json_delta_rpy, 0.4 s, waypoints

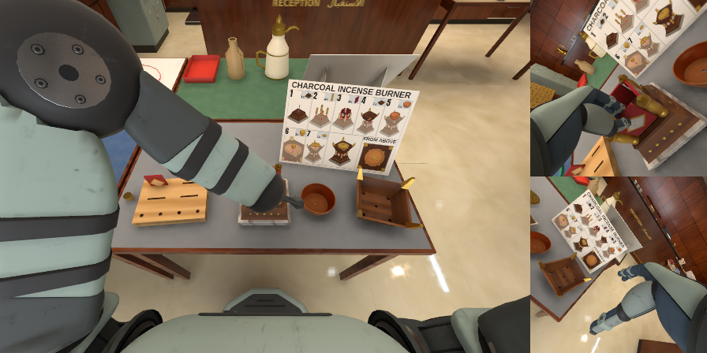R 305 -473 418, 0 0 -100, 100 0 0, 81, tips 13 -11 103, 20 89 104, 5 90 105, -9 34 55. L 422 2 163, 5 1 -100, -100 3 -5, 0, tips 12 -32 104, 19 -45 105, 5 -45 105, -8 -36 47. Base. Head 0 55. Camera 124 -2 656, 57 0 -82, 0 -100 0

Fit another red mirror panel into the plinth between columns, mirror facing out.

{"right": {"position": {"x": 0.2, "y": 0.3, "z": 0.1}, "rotation": {"roll": -0.1, "pitch": 0.0, "yaw": 0.0}, "thumb": {"thumb_x": -0.1, "thumb_y": 0.3, "thumb_z": 0.1}, "index": {"index_x": 0.1, "index_y": 0.1, "index_z": 0.0}, "middle": {"middle_x": 0.1, "middle_y": 0.0, "middle_z": 0.0}, "ring": {"ring_x": 0.0, "ring_y": 0.0, "ring_z": -0.1}}, "left": {"position": {"x": 1.0, "y": 0.0, "z": -4.8}, "grip": 0.00, "thumb": {"thumb_x": 2.4, "thumb_y": -19.9, "thumb_z": -8.9}, "index": {"index_x": -2.0, "index_y": 10.1, "index_z": -4.2}, "middle": {"middle_x": 0.1, "middle_y": 9.6, "middle_z": -5.1}, "ring": {"ring_x": 0.0, "ring_y": 0.0, "ring_z": -0.1}}, "base": {"forward": 0.0, "left": 0.1, "turn_left": 0.0}, "head": {"pan": -0.1, "tilt": 0.0}}
